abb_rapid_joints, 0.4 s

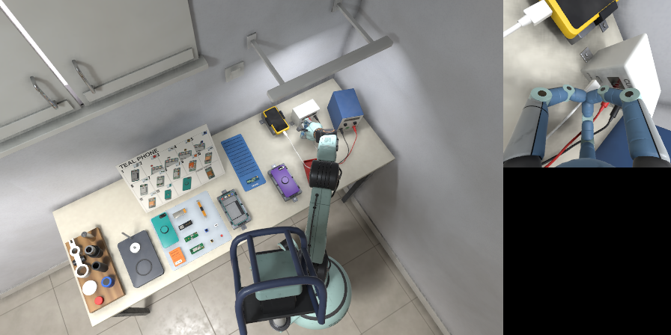R joints 50 37 90 81 30 -40, 492 -470 41, 66 -17 -73, 13 -93 34, 1, tips 0 -9 133, 5 3 131, -8 6 133. Torso joints 157. Base. Camera -10 294 1596, 29 -24 -92, -61 -79 1
MoveAbsJ [50.3,37.3,90.3,80.8,30.0,-40.4], vmax, fine, tool0;
g_MoveTo 1.1;
Set_thumb [0.0,-9.4,132.8];
Set_index [5.2,3.0,131.4];
Set_middle [-8.4,5.8,132.9];
Set_torso [156.5];
Set_base [0.0,0.0,0.0];

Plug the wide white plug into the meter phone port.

MoveAbsJ [50.1,37.5,89.9,80.5,29.9,-40.0], vmax, fine, tool0;
g_MoveTo 0.0;
Set_thumb [0.0,-5.8,130.4];
Set_index [2.2,1.0,129.4];
Set_middle [-3.3,1.7,129.0];
Set_base [0.1,0.0,0.0];
